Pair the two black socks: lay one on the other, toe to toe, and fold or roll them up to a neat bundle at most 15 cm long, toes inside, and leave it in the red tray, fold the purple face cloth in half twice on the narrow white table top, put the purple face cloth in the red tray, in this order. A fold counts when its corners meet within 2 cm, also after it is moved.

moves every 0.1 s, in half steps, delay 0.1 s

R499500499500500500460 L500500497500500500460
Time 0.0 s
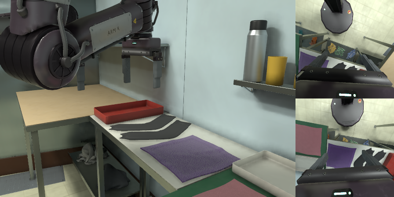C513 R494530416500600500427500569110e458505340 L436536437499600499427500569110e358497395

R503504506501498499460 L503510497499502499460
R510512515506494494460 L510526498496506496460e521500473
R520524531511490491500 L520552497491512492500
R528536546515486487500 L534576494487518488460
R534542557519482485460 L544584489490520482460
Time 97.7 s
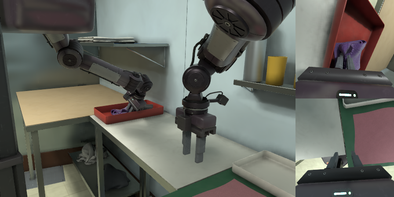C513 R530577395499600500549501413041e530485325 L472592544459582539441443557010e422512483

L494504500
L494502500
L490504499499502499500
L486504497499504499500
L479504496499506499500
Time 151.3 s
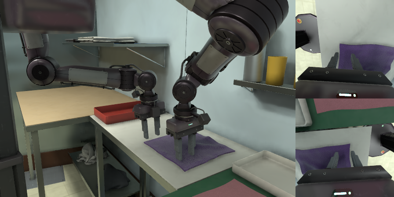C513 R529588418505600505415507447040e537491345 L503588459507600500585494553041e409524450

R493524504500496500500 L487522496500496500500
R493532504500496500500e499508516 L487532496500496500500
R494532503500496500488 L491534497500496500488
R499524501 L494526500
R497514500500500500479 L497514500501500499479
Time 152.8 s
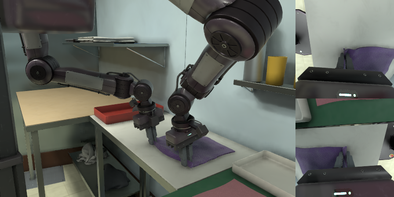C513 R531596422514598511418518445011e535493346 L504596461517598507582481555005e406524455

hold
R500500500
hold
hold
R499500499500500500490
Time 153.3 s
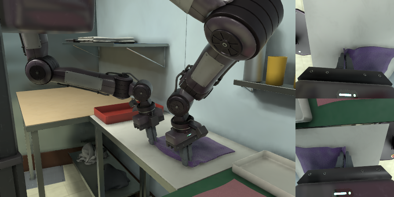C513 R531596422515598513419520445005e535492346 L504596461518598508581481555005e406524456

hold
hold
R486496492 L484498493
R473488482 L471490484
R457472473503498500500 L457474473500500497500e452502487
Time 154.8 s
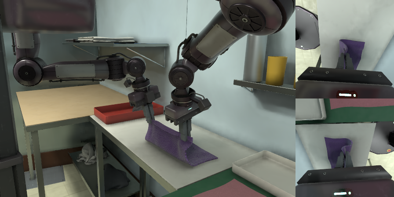C513 R531576423512597522420522444005e538483336 L504576462524597504580478556005e399524449

R526554528506498500500e499518524 L526554528
R516540518506498500500 L516540518500498497500
R510524510 L510524510500498497500
R503512503 L503512506
hold
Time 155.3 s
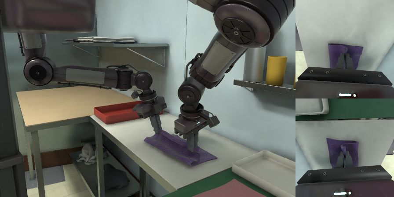C513 R537587429511596525421524443005e538487342 L510587468527596503579476557005e406524450

hold
hold
R506500506 L506500506
R514502514 L516502512
R522504518 L522506518
R524508521 L524508521
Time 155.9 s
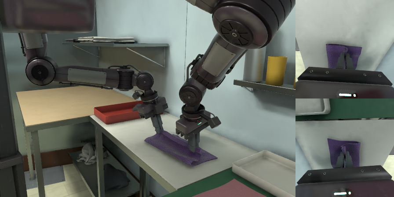C513 R538587430511596525421524443005e538488343 L512588470527596503578476557005e408524451

R524512521 L524512521
R522514518501498499515 L523516519500500500516
R516514512 L517514514
R509510508 L510508510
R503504506 L503504506
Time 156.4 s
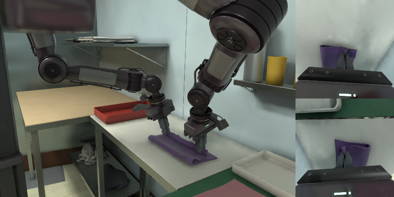C513 R545591435511596526422524443010e538490348 L519592475527596503579477557005e417522454

R499498501 L499500501
R499496499 L499496501
R500494500499500499522 L499494501501500499522
R503488503501500496500 L503488503503500494500
R507480507504500493500 L506482506504500493500
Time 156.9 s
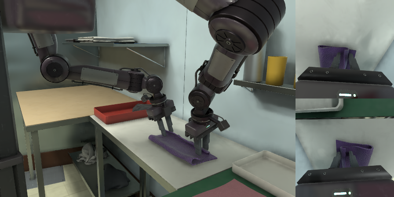C513 R546592436511596525422524443033e538491349 L520592476527596503578476557034e417522455

R513478510505500491500 L513478510505500491500
R520478514507500490500 L520478514507500490500
R526480519508500489500 L526480519508500489500
R527482521507498490504 L527482521507502490519e513496507
R520484514501482493500 L517480519506518494500
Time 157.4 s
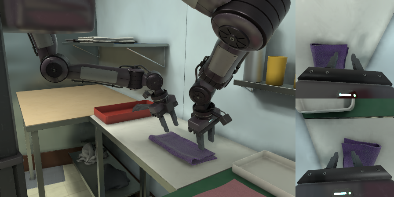C513 R551586439519593531424534444042e538489347 L525587479536593509576466555043e417522457

R511482505494464494500 L505476521506536500500
R500482494490454496500 L489474526504548504500
R491486486489448497500 L479476527504554507500
R484490482489444497500 L474478527507558507500
R483494481489444497500 L471482528507558507500
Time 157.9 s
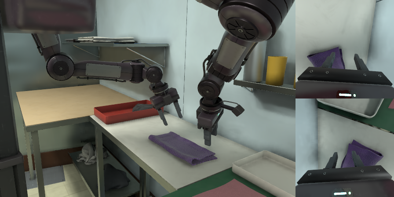C513 R554582439513594532449534421046e541485348 L526581485536593500590465524062e420521460

R484498479490446496500e512482511 L468486528506556506500
R485500478489446495500 L470488529504556507500
R484500479487444496500 L468492530504558507500e535480530
R483504481489444497500 L468494530506558506500
R487508482489446497500 L470496529507556507500
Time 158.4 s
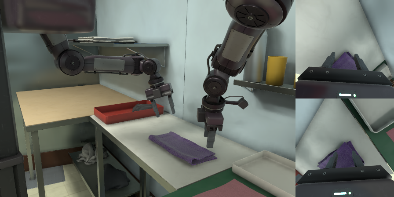C513 R550582434500597525500525403046e544480350 L518577494527595488591470470062e426517467

R488512483489446497500 L468498530507556507500
R490516487489448497500 L470502529504552507500
R491518492490454496500 L475506526503546506500
R496514496494468497500 L482508519503532503500
R497510497496484499500 L487508510503518503500
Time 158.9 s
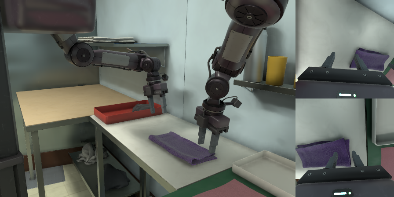C513 R548586430493599513547514413046e545479357 L511578502514597482565478427062e432510479

R496502499499492499500 L492504503
hold
R499498499
hold
L499500499500498500486
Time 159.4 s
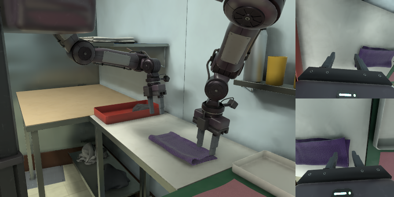C513 R547588430493599511555513417046e545480359 L509579504511598483559480422062e432508481

L503502491501492501500
L507504481503482503500
L513510469503468506500
L519516460506456508500e502516463
L522516457507452510500e505514463
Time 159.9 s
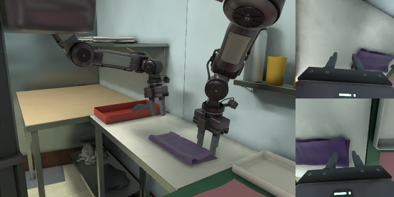C513 R547588430493599511555513417046e545480359 L511581500510598485570482431048e432510477

L522518457507450510500e509508470
L523520458507450510500
L522520460507452510500
L519520463506454508500
L516518466506460508500
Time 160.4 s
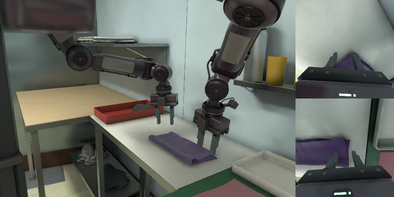C513 R548588430493599511555513417046e545480359 L518587488504600496595495471048e434513469

L512512476504472507500
L507506487503482503500
L500500494
L497498497500498500500
hold
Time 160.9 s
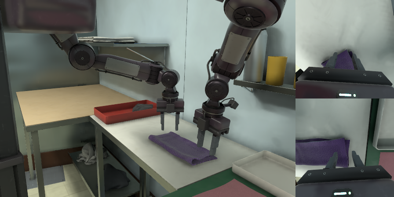C513 R548588430493599511555513417046e545480359 L522590482500600500600500495048e437512466

L497498500
L497500500
L501508499
L504514498
L504520498
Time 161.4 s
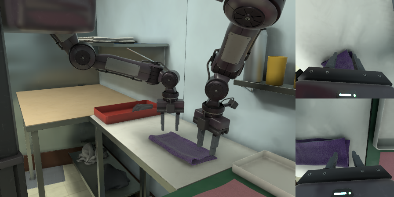C513 R548588430493599511555513417046e545480359 L522591482500600500600500495048e438511466

L501522499
L499518499
L499510499
hold
hold
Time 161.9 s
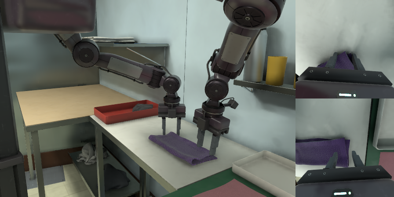C513 R547588430493599511555513417046e545480359 L523596482499600500600501495048e441509467

L497506500499500499495
hold
hold
hold
hold
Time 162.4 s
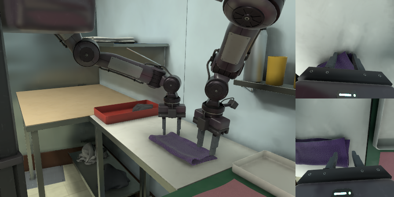C513 R547588429493599511555513417046e545480359 L524596482499600500600501495048e442509467

hold
L496504499501500499496
L497504500
L499506499500500500495
L499506499
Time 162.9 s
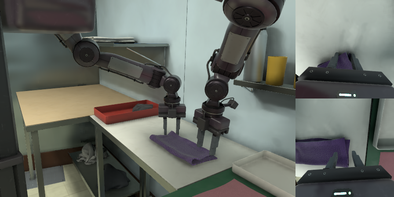C513 R547588430493599511555513417046e545480359 L524596482500600500600500495040e442509467

L501504499
L501504499
hold
hold
L496502499
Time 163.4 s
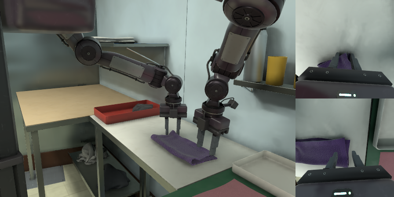C513 R548588430493599511555513417046e545480359 L525596482499600500600501495035e444507467

L496494499
L496484499
L497472500
L497470500
L494478500
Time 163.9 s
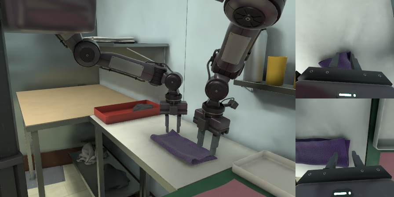C513 R548588430493599511555513417046e545480359 L525592482500600500600500495035e442509467

L494486500
hold
hold
hold
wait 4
L496498499
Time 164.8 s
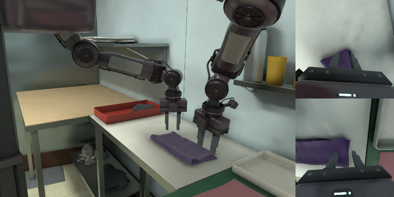C513 R548588430493599511555513417046e545480359 L525590482500600500600500495035e441510466

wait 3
L496504502500500500512
L496510504
L496516504
L497518503500500503500
L497518500
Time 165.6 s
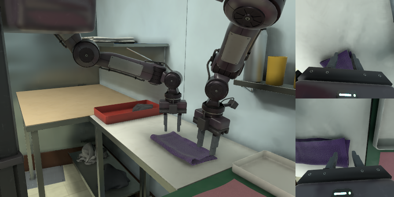C513 R548588430493599511555513417046e545480359 L524592483499600500600501495047e442509467

L497516500
L496510499
L496504499500500500500
L496504499
hold
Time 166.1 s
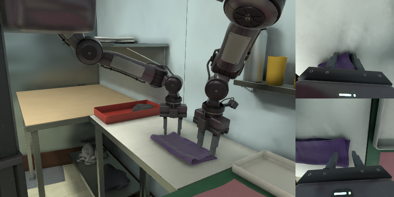C513 R547588430493599511555513417046e545480359 L525596483498600500600502495047e444507467

hold
L496504499500500500495
L496504499500500500490
L497502500500504500490
L497504500500508500500
L499504501500510500497
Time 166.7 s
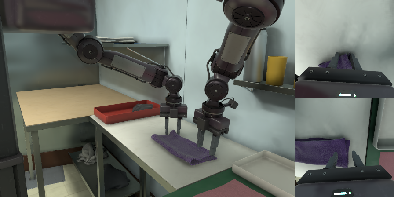C513 R547588430493599511555513417046e545480359 L525596483498600500600502493037e445506467

L500502500500510500500
L500502500500510500500
L500504500500508500500
L497504500500506500500
hold
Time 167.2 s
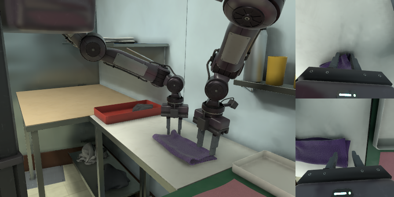C513 R547588430493599511555513417046e545480359 L526596483498600500599502484034e448504468

hold
L494498500501500499500
L493492499503500497500
L494484500503500494500
L496476502503500494500
